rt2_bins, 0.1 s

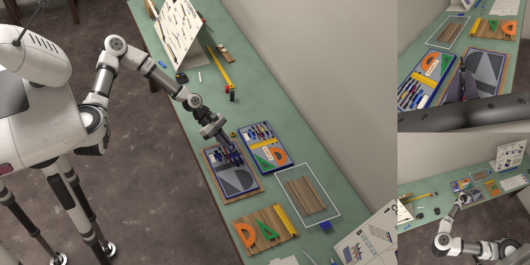R 739 -76 906, 37 -71 -60, -89 -46 0, 9. Base. Camera 237 -907 2186, 26 57 -78, 90 -43 -1

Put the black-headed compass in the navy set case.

0 128 128 128 128 128 128 236 129 141 125
